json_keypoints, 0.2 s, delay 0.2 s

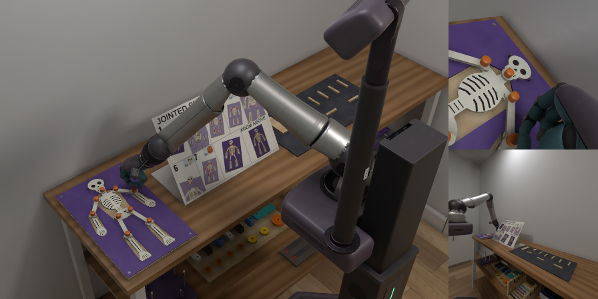R 614 345 42, -1 0 -100, 94 35 -1, 0, tips 17 41 106, 20 50 107, 7 43 64, -9 41 57, -21 41 52. Base. Camera -569 975 1364, 57 -49 -66, -65 -76 0
{"arm": {"points": [614.8, 344.6, 162.0, 604.5, 341.1, 42.1, 623.2, 348.0, 41.9], "thumb": [16.9, 41.0, 105.7], "index": [19.6, 50.4, 107.0], "middle": [6.7, 43.5, 63.9], "ring": [-9.4, 40.9, 57.3], "little": [-21.4, 40.6, 51.9]}, "base": [0.0, 0.0, 0.000]}

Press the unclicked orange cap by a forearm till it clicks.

{"arm": {"points": [608.1, 344.2, 190.0, 588.5, 337.2, 70.1, 625.9, 351.1, 69.8], "thumb": [14.4, 19.3, 106.8], "index": [16.9, 72.8, 107.5], "middle": [6.5, 43.4, 71.3], "ring": [-9.7, 40.4, 62.1], "little": [-21.5, 39.1, 55.7]}, "base": [0.0, -0.2, 0.000]}
